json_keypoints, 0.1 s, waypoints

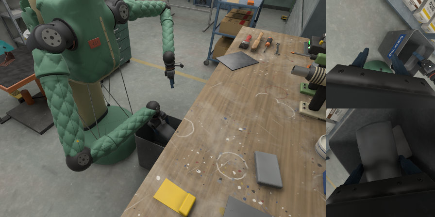R 512 51 411, 24 16 -96, -24 -94 -22, 99. L 431 358 554, 26 -14 -95, 35 -91 23, 66. Camera 916 -713 1432, -34 64 -69, 88 48 1
{"right": {"points": [483.1, 31.0, 525.9, 526.8, 106.6, 424.4, 497.7, -5.4, 397.9]}, "left": {"points": [399.2, 374.4, 668.2, 446.1, 319.2, 563.4, 415.9, 396.9, 543.9]}}

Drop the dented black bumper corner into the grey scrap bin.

{"right": {"points": [481.7, 31.8, 476.8, 527.3, 112.4, 376.6, 495.6, -10.0, 347.7]}, "left": {"points": [399.4, 375.0, 668.7, 445.8, 319.5, 563.8, 416.0, 397.4, 544.4]}}
